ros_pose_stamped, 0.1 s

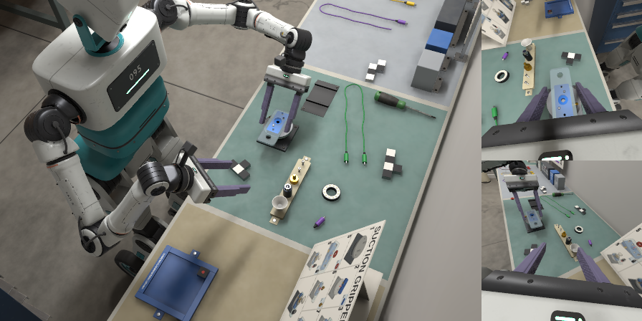R 487 -76 177, 37 68 -63, 88 -48 0, 80. L 458 199 77, 3 -64 -76, -100 -5 0, 72. Base. Camera 906 -639 1243, -33 47 -82, 86 50 -6
right_pose: {position: {x: 0.4868, y: -0.0755, z: 0.1771}, orientation: {x: -0.777, y: -0.461, z: -0.369, w: 0.219}}
right_gripper: {position: 0.0799}
left_pose: {position: {x: 0.4579, y: 0.1989, z: 0.0774}, orientation: {x: 0.680, y: -0.648, z: 0.249, w: 0.236}}
left_gripper: {position: 0.0719}
base: {forward: 0.0000, left: 0.0000, turn_left: 0.000}

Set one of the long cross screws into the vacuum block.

right_pose: {position: {x: 0.4867, y: -0.0756, z: 0.1771}, orientation: {x: -0.777, y: -0.461, z: -0.369, w: 0.219}}
left_pose: {position: {x: 0.4579, y: 0.1989, z: 0.0884}, orientation: {x: 0.680, y: -0.648, z: 0.249, w: 0.236}}
base: {forward: -0.0002, left: 0.0000, turn_left: 0.000}
